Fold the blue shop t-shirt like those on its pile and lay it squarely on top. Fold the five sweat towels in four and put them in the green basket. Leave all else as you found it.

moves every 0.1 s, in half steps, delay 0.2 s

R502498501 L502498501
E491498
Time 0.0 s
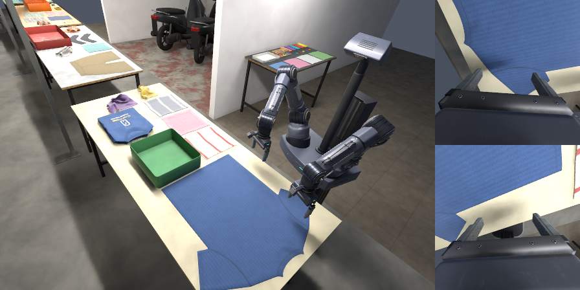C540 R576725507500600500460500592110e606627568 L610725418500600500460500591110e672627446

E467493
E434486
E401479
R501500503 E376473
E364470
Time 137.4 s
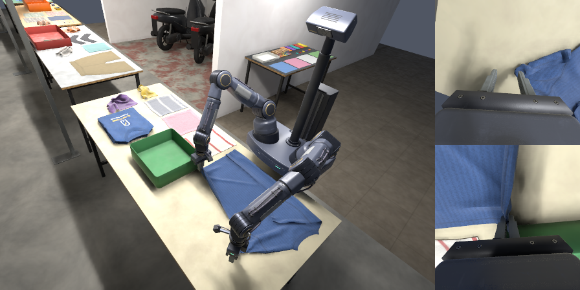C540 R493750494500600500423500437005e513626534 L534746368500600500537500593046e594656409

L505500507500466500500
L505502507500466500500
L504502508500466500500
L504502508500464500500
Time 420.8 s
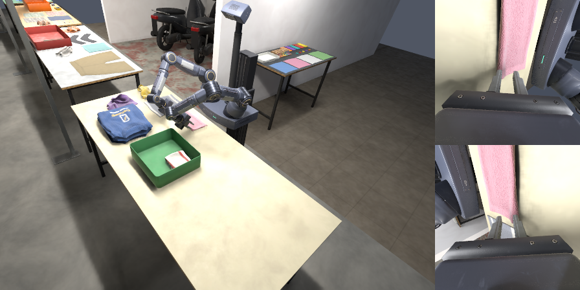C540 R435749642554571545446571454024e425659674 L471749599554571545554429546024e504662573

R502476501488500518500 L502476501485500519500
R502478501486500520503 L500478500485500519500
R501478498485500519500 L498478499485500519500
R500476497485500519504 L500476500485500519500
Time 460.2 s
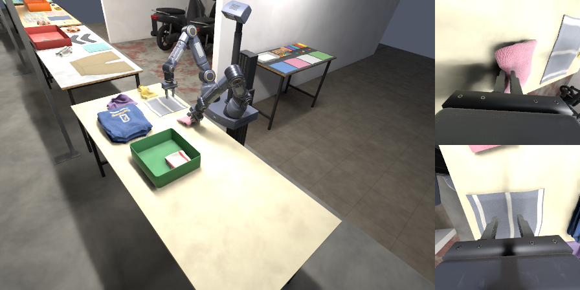C540 R425730662500600500423500436043e458623715 L471750617467586540445448566010e533637574

hold
hold
hold
L499496504500500500510
L498494506500500500515
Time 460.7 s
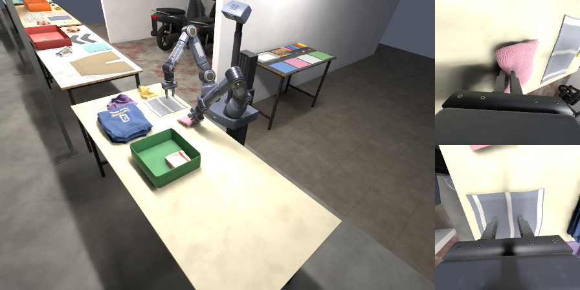C540 R425730662500600500423500436043e458623715 L471750617466585540445447565010e535638572

L496492507
L496494507500500500520
L496494507
L498496506
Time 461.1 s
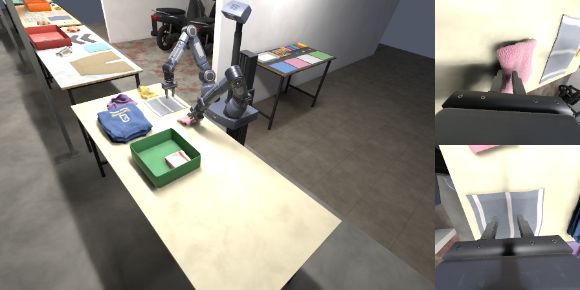C540 R425730662500600500423500436043e458623715 L471749618466585540445447565020e534638573

hold
hold
hold
L505494497
L509490492
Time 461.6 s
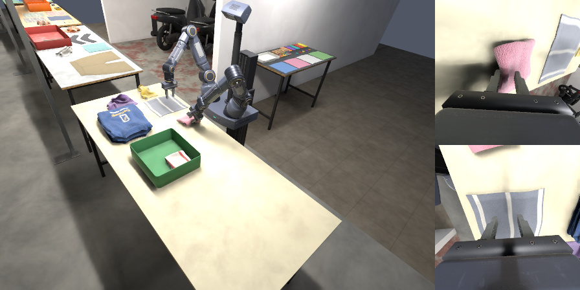C540 R425730662500600500423500436043e458623715 L470749619467585540445447565030e533637574

L513482487
L514472483500500500503
L510462488494500495500
L503456497486500489505
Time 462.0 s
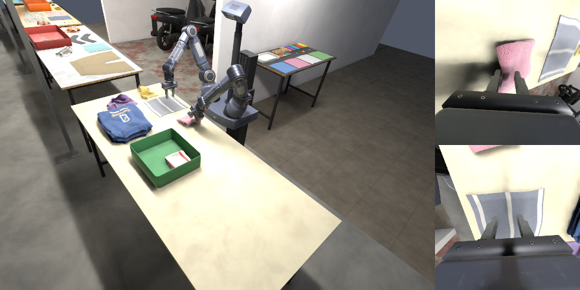C540 R425730662500600500423500436043e458623715 L472746617467585540445447565030e537636574

L492458509481500485500
L486466514477500481504
L479480522475500480500
L474492528474500481500
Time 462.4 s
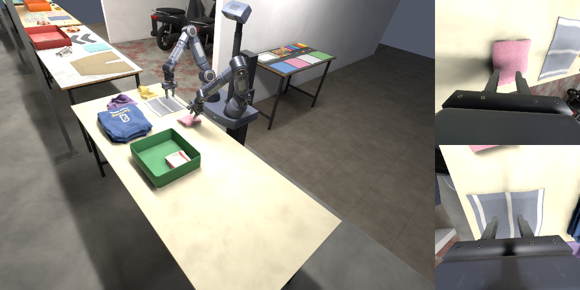C540 R425730662500600500423500436043e458623715 L471738616474591532441459570039e540628584

L472502531476500483500
L471504536477500484504
L472504537481500485500
L474504535485500487500
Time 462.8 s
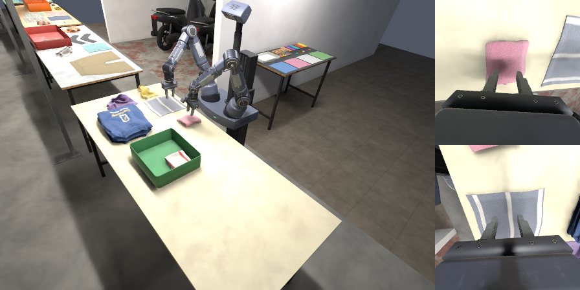C540 R425730662500600500423500436043e457623715 L465736622488598514437481575043e529624598

L473506532486500489500
L477506528488500490500
L485504521492500494500
L493502515
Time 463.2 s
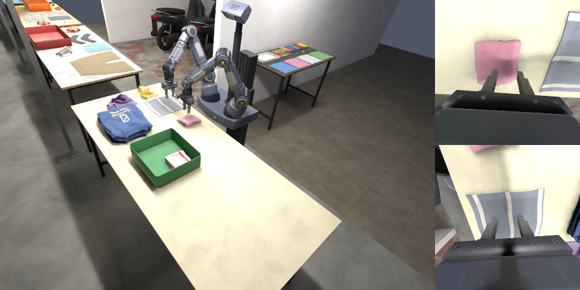C540 R425730662500600500423500436043e458623715 L459738629498600503436496577043e518626610

L498502506498500499500
L502500501
hold
L503498500
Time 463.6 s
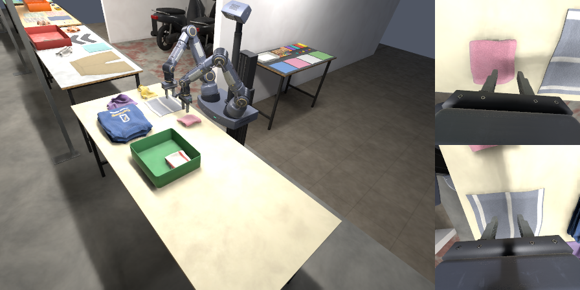C540 R425730662500600500423500436043e458623715 L457739632500600500436500577043e514628614

hold
R500498503 L502502501
R498498506 L500508500497500500497
R493498512 L499516502496500499500
R488500518 L497522503495500496500
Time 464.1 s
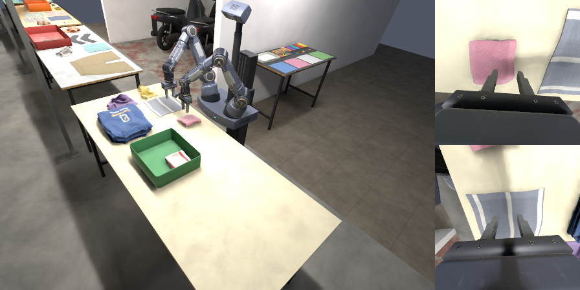C540 R425730663500600500423500436043e458623715 L457739632500600500436500577043e513628614

R483500524 L496528505494500495500
R481498526 L495530503494500495493
R483498524 L495530503494500495500
R486498520 L497526503494500495500
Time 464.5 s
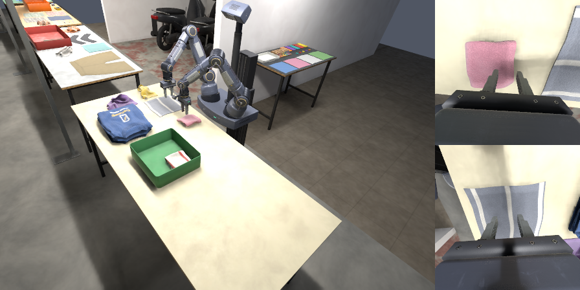C540 R422730666500600500423500436043e458623717 L456743632503600496436505577040e509631617

R491498514 L497518503
R495498509 L499510502498500499500
hold
hold
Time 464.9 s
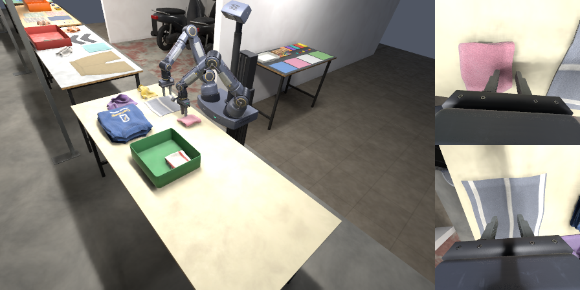C540 R418730670500600500423500436043e459623718 L455749633507599492436510576035e503635620

hold
R503498500 L502502501
L502508501
L502512501
L502512501
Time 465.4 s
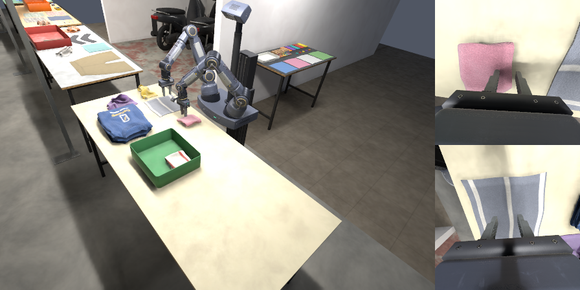C540 R418730671500600500423500436043e459623718 L455750633507599492436510576035e503635621

L502512501e490510497
L502514501e490510497
L503516500e490510500
L503516500e490508502
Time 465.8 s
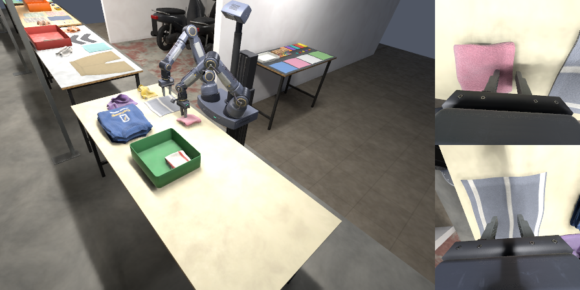C540 R418730671500600500423500436043e459623718 L454752634507599492436510576035e501637621

L504516498e492508501
L504516498e492508501
L504516498e493508499
Le494506501
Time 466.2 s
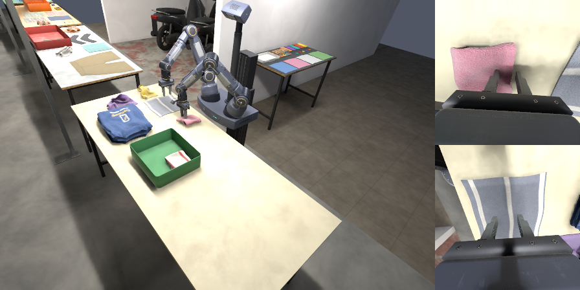C540 R418730671500600500423500436043e458623718 L454755633507599492436511576036e500638621

hold
hold
L506508499502500501495
L507506498502500501492
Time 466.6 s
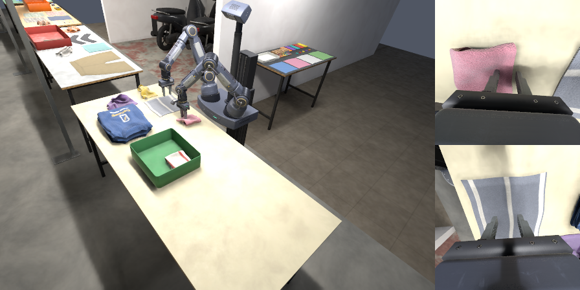C540 R418730671500600500423500436043e458623718 L454756633507599491436511576036e499639622

hold
L508506496
L508506496502500501490
L506506499502500501490
L504506498
